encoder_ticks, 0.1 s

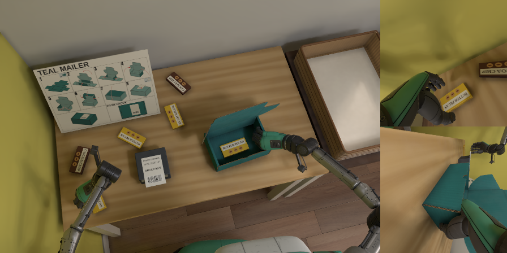R joints 72 54 -81 93 102 -30 -96, 599 -148 833, 70 8 -71, -18 98 -7, 4, tips 14 44 123, 21 62 123, 4 63 124, -12 63 121, -27 63 110. L joints 114 86 -119 109 62 -105 137, 376 514 878, 0 0 -100, 42 -91 0, 69, tips 15 -5 125, 21 -89 126, 4 -89 125, -13 -89 122, -28 -90 109. Torso joints 228. Base. Camera 134 163 2121, 37 -1 -93, -3 -100 0
2872,2667,1122,3104,3203,1704,954,4,14,44,123,21,62,123,4,63,124,-12,63,121,-27,63,110,3351,3024,697,3283,2758,850,3607,69,15,-5,125,21,-89,126,4,-89,125,-13,-89,122,-28,-90,109,228,0,0,2048

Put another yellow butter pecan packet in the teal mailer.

2865,2661,1119,3093,3207,1705,944,0,21,80,101,20,47,118,5,54,120,-12,57,119,-27,63,109,3339,3029,697,3258,2746,865,3595,69,15,-5,124,21,-89,126,4,-89,125,-13,-89,122,-28,-90,109,227,0,0,2048
